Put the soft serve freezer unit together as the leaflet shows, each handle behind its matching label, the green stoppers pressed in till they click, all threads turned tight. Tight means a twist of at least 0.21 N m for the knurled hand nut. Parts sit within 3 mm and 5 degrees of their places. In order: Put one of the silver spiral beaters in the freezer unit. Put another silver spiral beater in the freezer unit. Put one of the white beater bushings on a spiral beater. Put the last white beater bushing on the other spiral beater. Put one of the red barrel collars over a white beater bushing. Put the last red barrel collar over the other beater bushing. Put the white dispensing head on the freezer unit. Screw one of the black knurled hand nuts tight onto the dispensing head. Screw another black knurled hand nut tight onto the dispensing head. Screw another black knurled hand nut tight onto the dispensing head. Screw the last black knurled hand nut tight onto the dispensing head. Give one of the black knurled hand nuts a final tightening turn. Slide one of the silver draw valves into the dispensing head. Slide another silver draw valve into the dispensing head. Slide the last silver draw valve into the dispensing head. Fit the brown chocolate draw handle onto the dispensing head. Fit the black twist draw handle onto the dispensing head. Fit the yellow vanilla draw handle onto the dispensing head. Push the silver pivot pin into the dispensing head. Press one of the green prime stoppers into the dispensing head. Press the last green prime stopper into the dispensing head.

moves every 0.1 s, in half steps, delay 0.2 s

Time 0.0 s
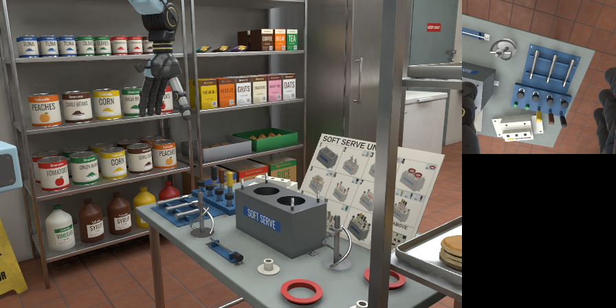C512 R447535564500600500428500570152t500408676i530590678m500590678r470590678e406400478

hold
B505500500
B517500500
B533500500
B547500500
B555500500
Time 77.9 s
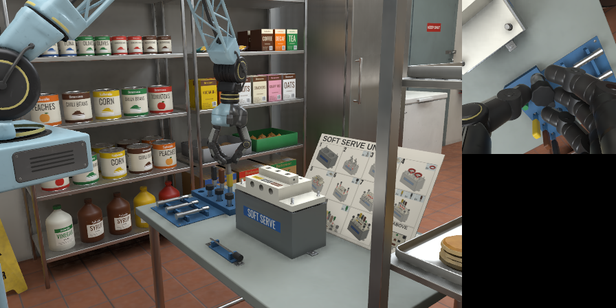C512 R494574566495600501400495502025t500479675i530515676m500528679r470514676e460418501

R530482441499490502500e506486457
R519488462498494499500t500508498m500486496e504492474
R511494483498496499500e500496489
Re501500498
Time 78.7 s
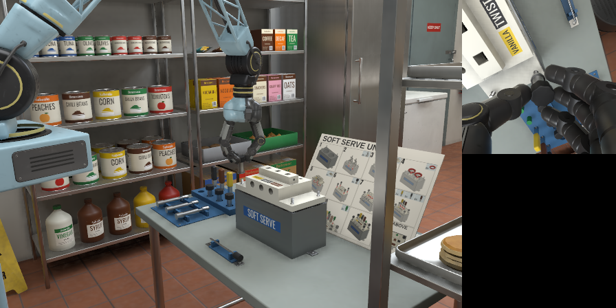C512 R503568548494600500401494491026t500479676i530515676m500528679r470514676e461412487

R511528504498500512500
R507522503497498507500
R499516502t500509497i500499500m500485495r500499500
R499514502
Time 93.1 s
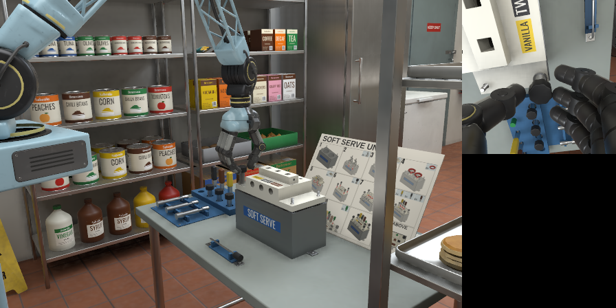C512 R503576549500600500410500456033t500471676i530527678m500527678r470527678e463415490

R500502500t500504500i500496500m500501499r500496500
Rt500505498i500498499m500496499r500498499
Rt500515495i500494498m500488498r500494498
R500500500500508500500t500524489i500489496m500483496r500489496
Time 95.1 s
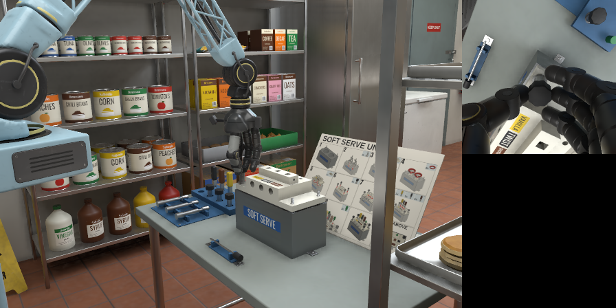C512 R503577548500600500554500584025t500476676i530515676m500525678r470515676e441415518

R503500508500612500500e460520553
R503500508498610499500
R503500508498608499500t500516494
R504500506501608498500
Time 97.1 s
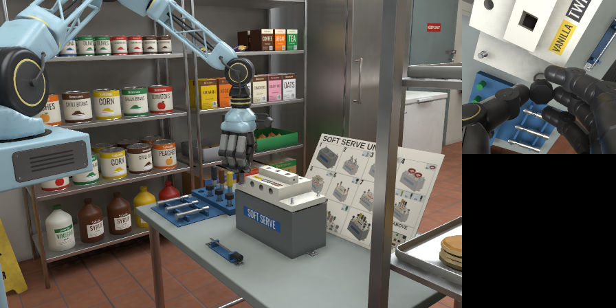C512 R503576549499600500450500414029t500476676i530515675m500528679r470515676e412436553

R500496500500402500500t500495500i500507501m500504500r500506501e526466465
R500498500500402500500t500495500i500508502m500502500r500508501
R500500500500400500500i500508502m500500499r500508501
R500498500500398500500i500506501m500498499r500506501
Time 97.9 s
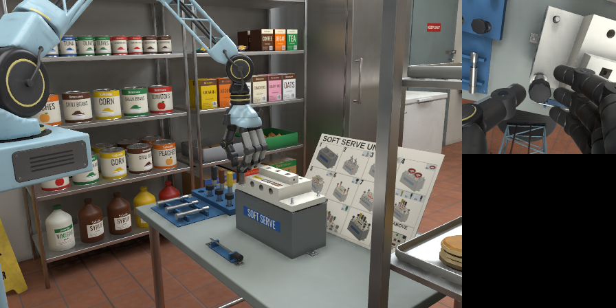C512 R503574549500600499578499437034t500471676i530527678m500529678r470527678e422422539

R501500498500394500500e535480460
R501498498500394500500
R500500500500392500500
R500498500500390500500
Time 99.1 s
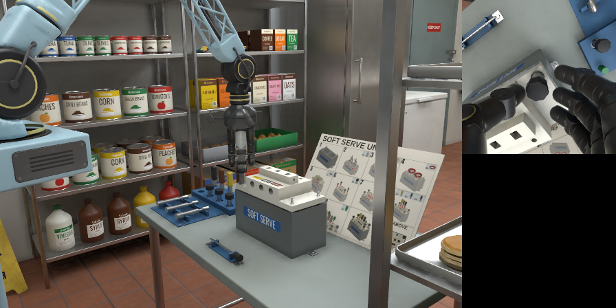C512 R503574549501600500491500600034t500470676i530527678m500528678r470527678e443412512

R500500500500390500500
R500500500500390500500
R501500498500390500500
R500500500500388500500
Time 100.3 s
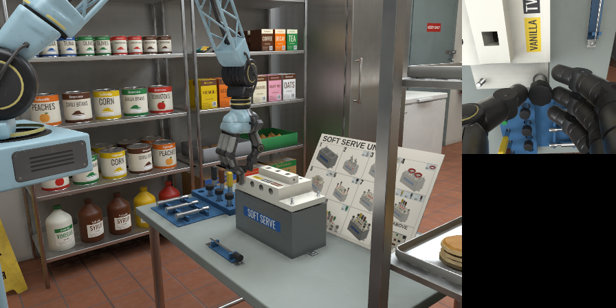C512 R503577549500600500413500451029t500474676i530523678m500526679r470523678e463416490

Rt500521491i500490496m500485496r500490496
R500500500500510500500t500527487i500487495m500482494r500486495
R499500497500548500500t500525488i500490497m500482494r500490497
R497500497500588500500t500524489i500494499m500479494r500494499
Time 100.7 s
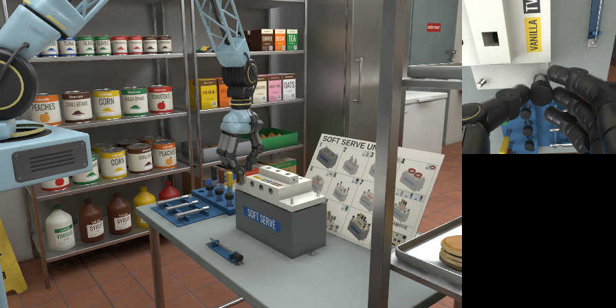C512 R504577549500600501412500452025t500478675i530515675m500527678r470516675e464416490

R494498498498608499500t500522490i500498500r500498500
R494498500498614499500t500519492i500501501m500480495r500500501
R494498500501616498500t500518493i500502501m500481495r500502501
R495498502501618498500t500516494i500503501m500482495r500503501e454492553
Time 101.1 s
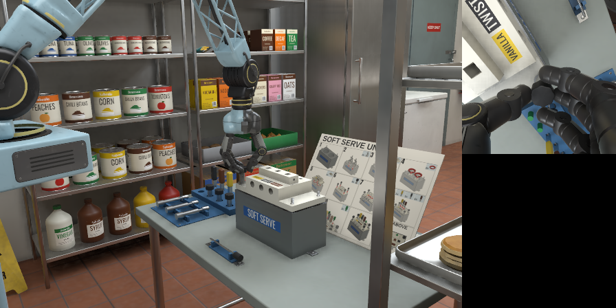C512 R504577549499600500401499510025t500479674i530508673m500527678r470508673e460415496

R494500504500618500500t500515494i500503501m500484496r500503501
R496500505498618499500t500514495i500503501m500485496r500503501
R496500505498618499500t500513495m500486496
R497500507498618499500i500502501r500502501
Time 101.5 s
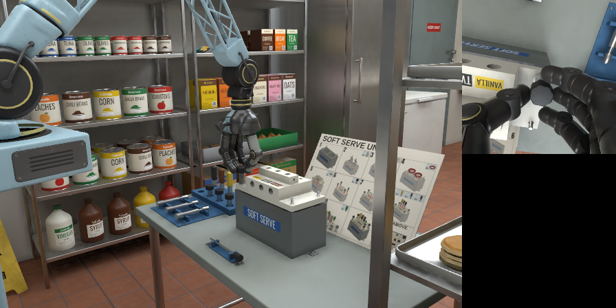C512 R504577548500600501441499580025t500478675i530511674m500526678r470511675e452413505

R497500507500616500500m500487497
R499500508500614500500e456508552
R499500508500614500500
R499500508498614499500
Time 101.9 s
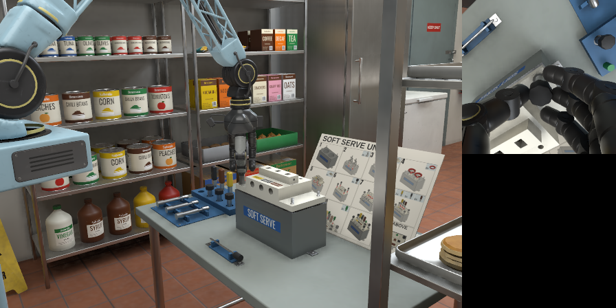C512 R503577548500600500518500598025t500477675i530513675m500525678r470513676e444414514

R501500509499612497500
R502500507501612498500
R502500507500612500500m500489497
R503500508500610500500e459524550
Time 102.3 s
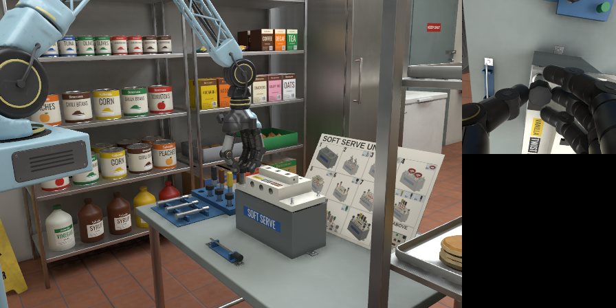C512 R503577548500600499583500556025t500476675i530513675m500525679r470513676e436416524

R503500508500608500500
R503500508501608498500
R504500506500608500500
R504500506500606500500e462530547
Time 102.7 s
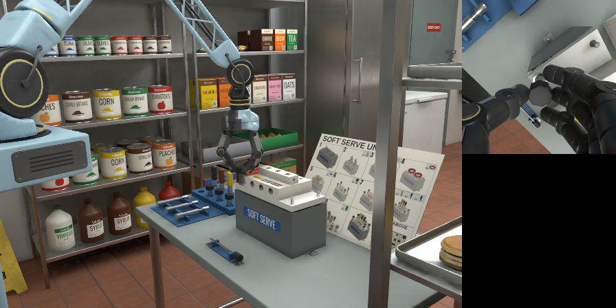C512 R503577548499600500598500482025t500477675i530513675m500525679r470513676e429420533

R504500506500604500500
R505500504500602500500
R506500502500600500500t500513495m500487496r500501500
R506500502500598500500
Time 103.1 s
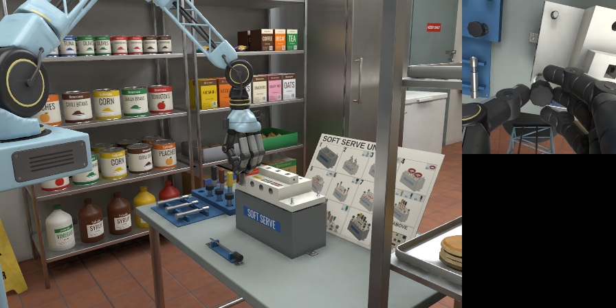C512 R503577549499600500560500420025t500478675i530513675m500526679r470513676e422425542

R504500501500598500500t500512496m500486496e470536538
R504500500500598500500
R503500499500598500500r500499500
R503500499500596500500
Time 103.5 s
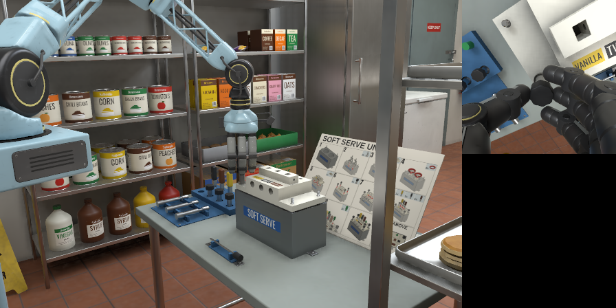C512 R503577549499600500495500400025t500478675i530513675m500527679r470514676e416432549

R501500498500572500500
R500500500500536500500e486516514
hold
Rt500511496r500501500
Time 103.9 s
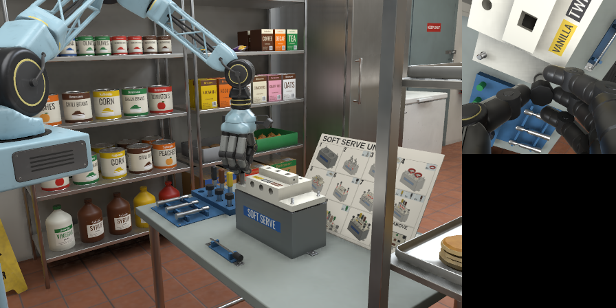C512 R503577549499600500441500419025t500478675i530513675m500527679r470513676e411438554

Rt500510497i500501501m500487497
R500498500t500505498m500494498
R498496499t500500499i500500499m500499500r500499500
Rt500499500i500500499m500501500r500500501
Rr500501500
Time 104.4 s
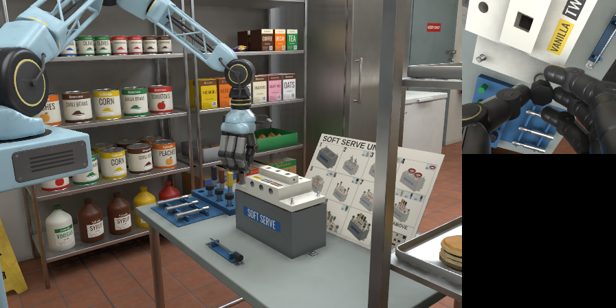C512 R503577549499600500441500420026t500477676i530514676m500527679r470514676e411439555

R500488500500496500500t500499500i500502501m500501500r500502500
R500472500500488500500i500503501m500502500r500502500
R499464502500464500500t500495500i500507501m500505500r500507501
R498468506500432500500t500492500i500513501m500507499r500513501
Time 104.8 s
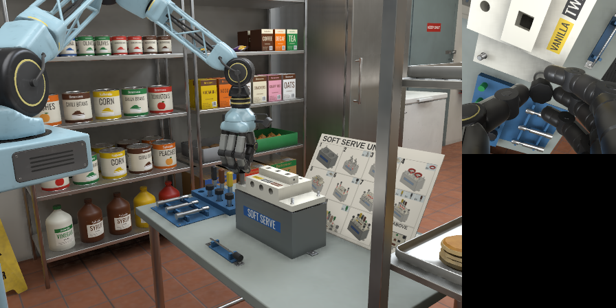C512 R503575549499600500442500418030t500475676i530514676m500528679r470515676e410438555

R495476513498408499500t500492500i500513501m500505499r500514501
R492482520498398499500i500510501m500502499r500510501e505464472
R485488528498396499500i500506501m500499500e503468475
R482494536498396499500m500498500e506470474
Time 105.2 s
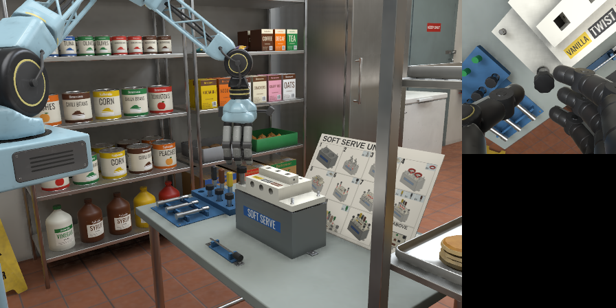C512 R503569551500600499489499401043t500468676i530527677m500534678r470528677e411430549

R479500543500394500500m500497500e507474477
R476506551500394500500m500498500r500501500
R470512561500396500500
R467518569501396498500
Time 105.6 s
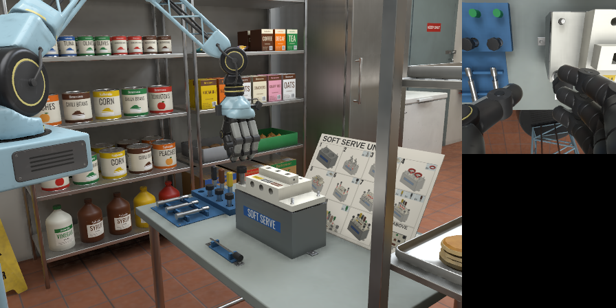C512 R499568559501600499560499420042t500467676i530531678m500532678r470530678e411424544

R465524572501396498500
R464526576501396498500
R465526572501396498500
R468524565503396499500e521506495
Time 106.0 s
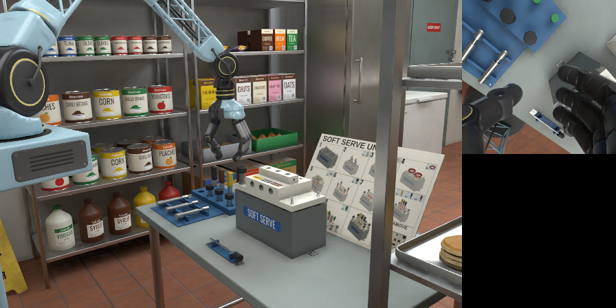C512 R492573573502600499598497482042t500467676i530531678m500532678r470531678e413422542

R468526565502396501500
R465530572502396501500
R464534576503396499500
R465536572503396499500
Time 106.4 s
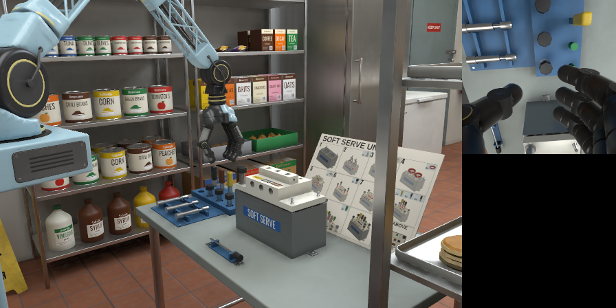C512 R485578588503600501584497554042t500467676i530531678m500532678r470531678e418424541

R468536565503396499500
R473536558502396501500
R477536549502396501500
R481534542504396501500e549530500
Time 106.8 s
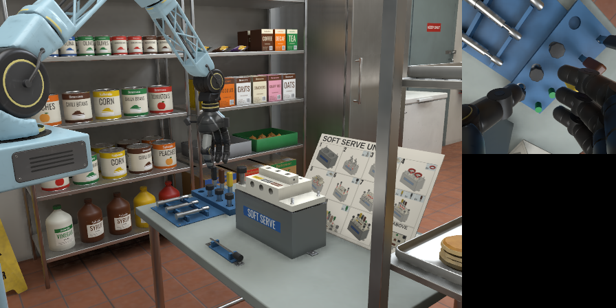C512 R478585602501600503524496597042t500467676i530531678m500532678r470531678e425428543

R484534535504396501500e552532499
R487534527502398501500
R493532519502406501500
R496526511501420503500
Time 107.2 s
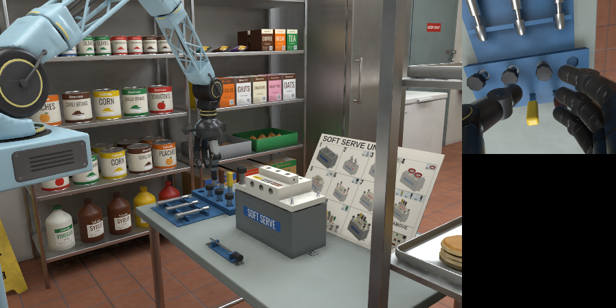C512 R474593611498600504452495588042t500467676i530531678m500532678r470531678e435435543

R498520506501440503500
R499512502502460501500
R500506500502478501500
hold
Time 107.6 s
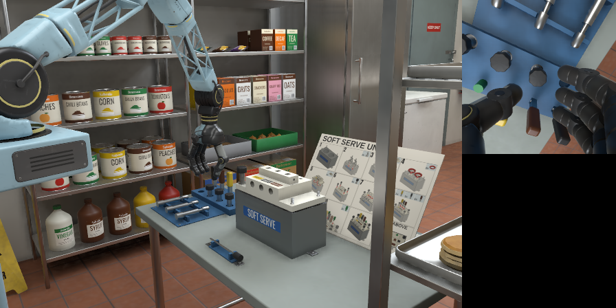C512 R474598613495600502415494552042t500467676i530531678m500532678r470531678e444441542

R500502500500498500500
R500500500
hold
R501510498
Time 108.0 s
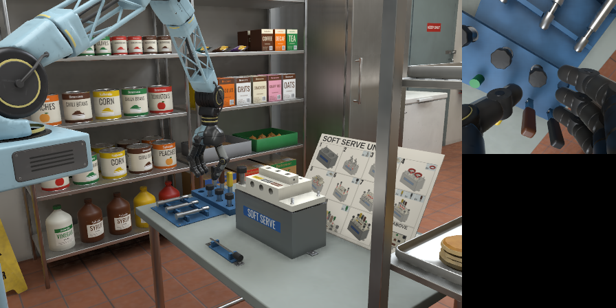C512 R474598613495600502411494545042t500467676i530531678m500532678r470531678e446442541

R501528498
R500546500
R500554500
R499550497502502501500t500504500i500497500m500496500r500497500
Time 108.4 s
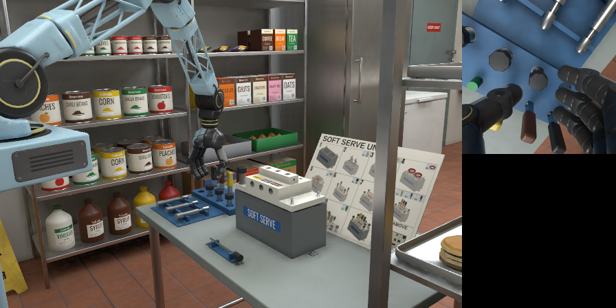C512 R474602613495600502411494546042t500467676i530531678m500532678r470531678e447444542

R500536500t500507500i500494500m500493500r500493500
R500520500t500510500i500490500m500490500r500490500
R500508500t500511500i500489500m500489500r500489500
Rt500501500i500501500m500499500r500501500
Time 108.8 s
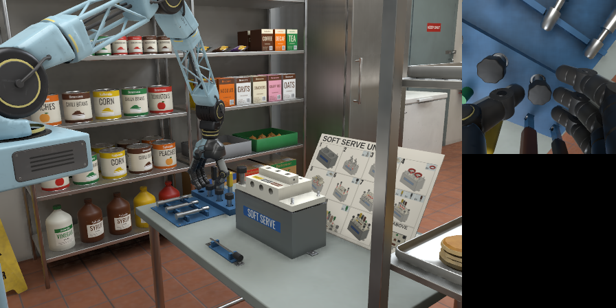C512 R474611613494600503412494546033t500471676i530527678m500527678r470527678e449451544

Rt500503498i500502499m500498498r500502499
Rt500507496i500501499m500495497r500501499
Rt500509496i500497499m500494498r500497499
Rt500509497i500496499m500492498r500496499
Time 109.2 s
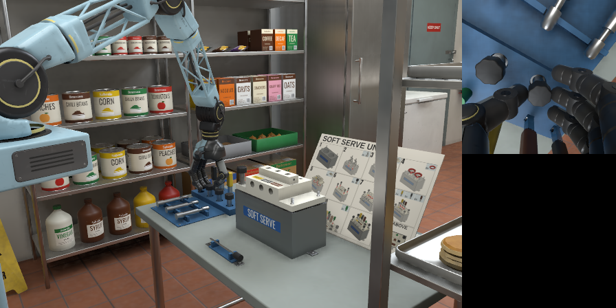C512 R473612613494600503412494546027t500474676i530524677m500525678r470524677e449451545

R500484500
R501460498m500490498r500498500
R507426492500496500500
R517396479500494500500i500499500m500489497r500499500e488426459
